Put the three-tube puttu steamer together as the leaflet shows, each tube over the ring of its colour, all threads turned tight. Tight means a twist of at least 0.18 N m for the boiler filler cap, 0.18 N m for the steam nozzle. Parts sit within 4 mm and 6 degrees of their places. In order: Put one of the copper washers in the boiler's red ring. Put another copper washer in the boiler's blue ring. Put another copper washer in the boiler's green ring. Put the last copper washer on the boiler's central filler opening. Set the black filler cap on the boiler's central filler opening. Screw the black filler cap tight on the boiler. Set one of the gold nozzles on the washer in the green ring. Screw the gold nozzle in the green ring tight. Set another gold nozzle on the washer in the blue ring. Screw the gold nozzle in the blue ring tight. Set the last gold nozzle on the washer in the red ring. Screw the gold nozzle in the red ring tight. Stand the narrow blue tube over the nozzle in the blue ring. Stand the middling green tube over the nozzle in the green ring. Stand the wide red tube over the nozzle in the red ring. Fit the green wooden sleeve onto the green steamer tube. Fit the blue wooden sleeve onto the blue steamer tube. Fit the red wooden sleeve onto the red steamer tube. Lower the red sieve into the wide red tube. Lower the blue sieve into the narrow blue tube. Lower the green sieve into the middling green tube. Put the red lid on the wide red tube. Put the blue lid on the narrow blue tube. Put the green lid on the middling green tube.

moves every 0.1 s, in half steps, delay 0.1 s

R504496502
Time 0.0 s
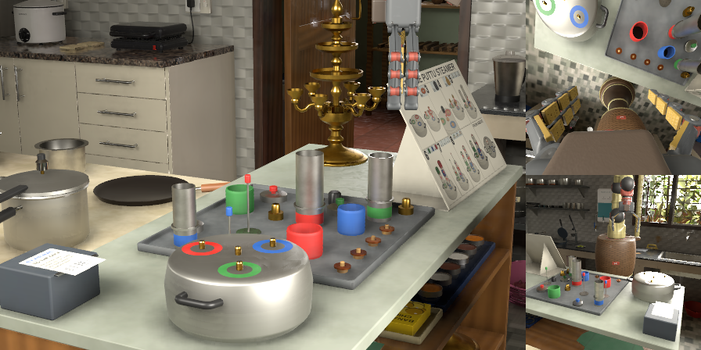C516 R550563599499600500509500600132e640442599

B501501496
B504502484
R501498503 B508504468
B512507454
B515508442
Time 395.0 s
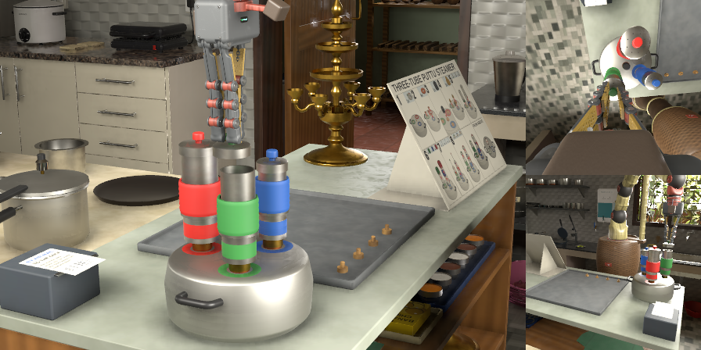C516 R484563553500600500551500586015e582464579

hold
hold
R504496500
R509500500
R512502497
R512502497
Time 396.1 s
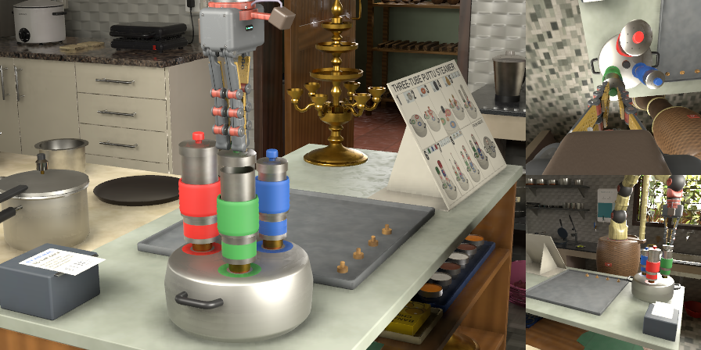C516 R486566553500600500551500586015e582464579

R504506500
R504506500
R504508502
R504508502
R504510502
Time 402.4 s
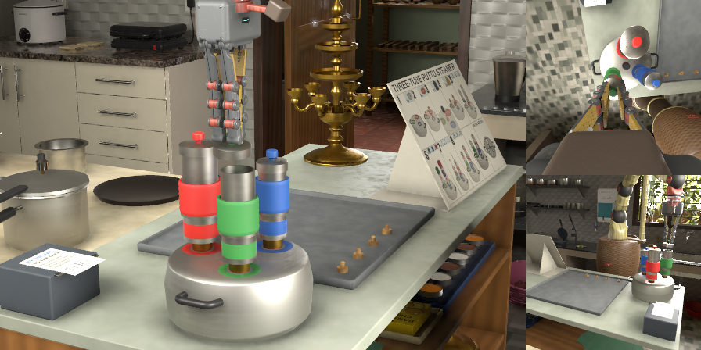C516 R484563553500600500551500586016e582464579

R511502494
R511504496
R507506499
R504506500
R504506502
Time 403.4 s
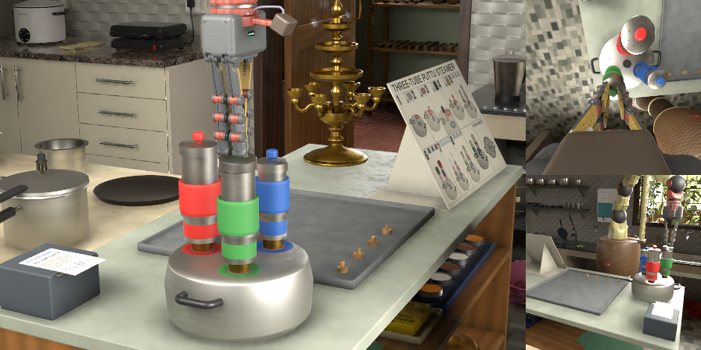C516 R486568552500600500551500586016e582464578

R504506502
R504506502
R504506502
R504506502
hold
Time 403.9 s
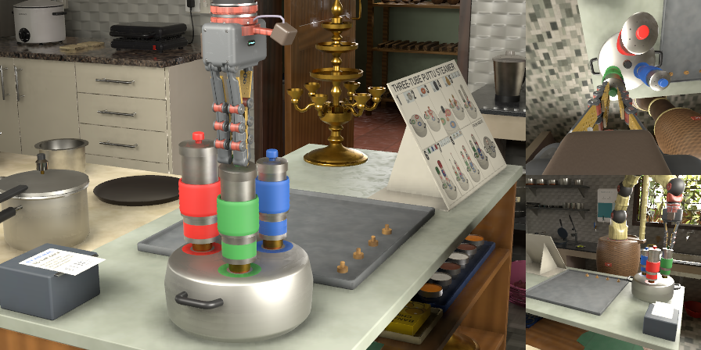C516 R486571552500600500551500586015e582465578

hold
hold
R503498499500500500511
hold
hold
R504498502
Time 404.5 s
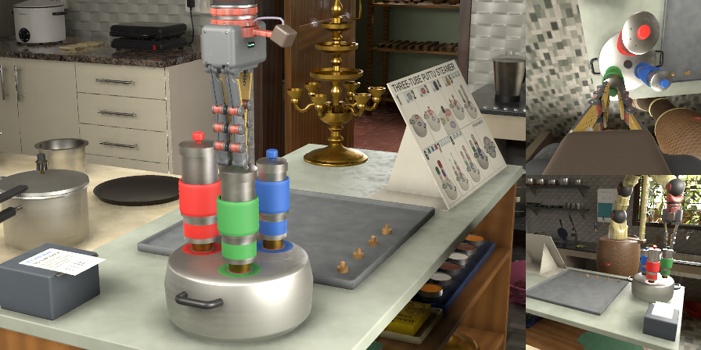C516 R486571552500600499551501586015e581465578

hold
hold
hold
hold
R504480502
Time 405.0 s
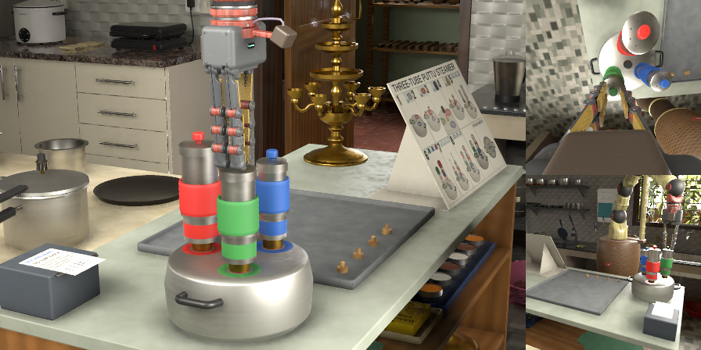C516 R486571552500600500551500586027e581465578

R506462501
R520442504
R539434511500500500540
R563434516500500500540
R583446521501500498540
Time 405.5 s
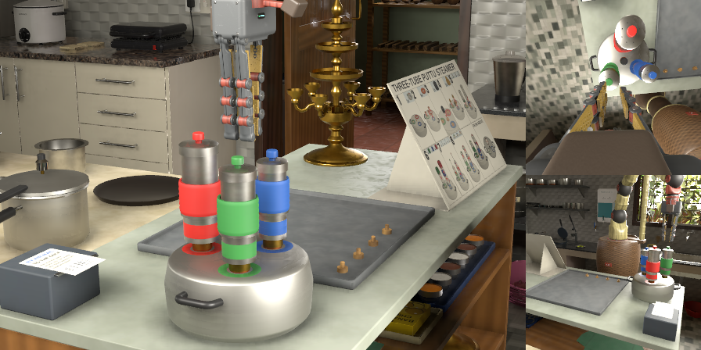C516 R491560553499600499551501586027e587460580

R594458524501500498540
R593464523500500500540
R583472521501500498540
R568478519501500498540
R549484513501500498539
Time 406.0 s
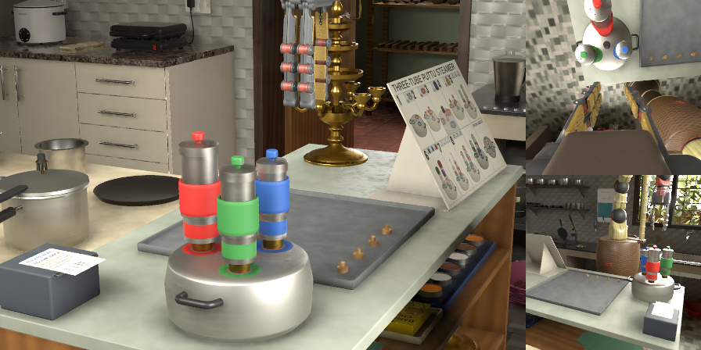C516 R514551559499600500551501586056e608447585

R534488508
R520494504
R512496503
hold
hold
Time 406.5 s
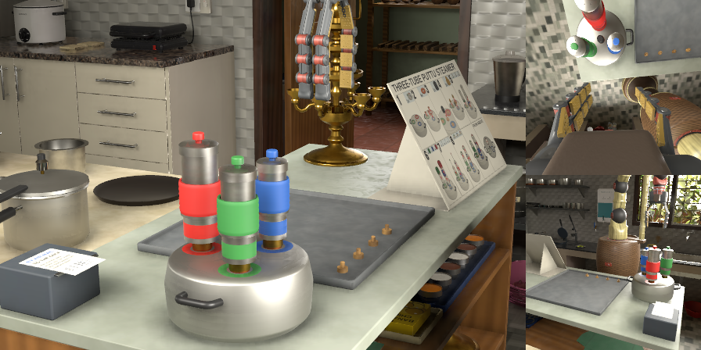C516 R520549561500600500551500586090e615445587

hold
hold
R504496502
hold
hold
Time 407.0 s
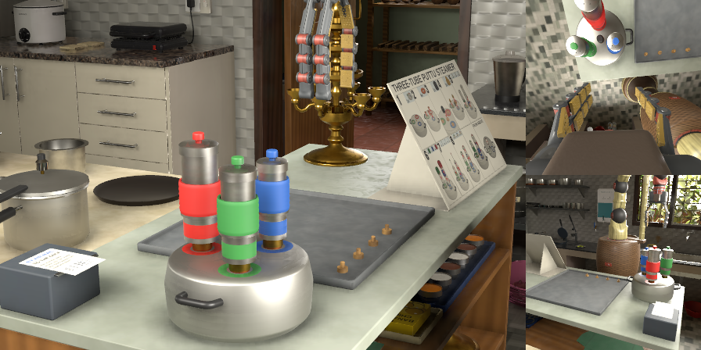C516 R520549561500600500551500586090e615445587

hold
hold
hold
hold
hold
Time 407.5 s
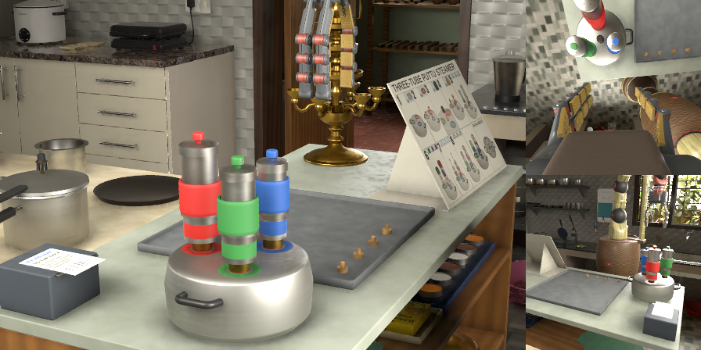C516 R520549561500600500551500586090e615445587

done
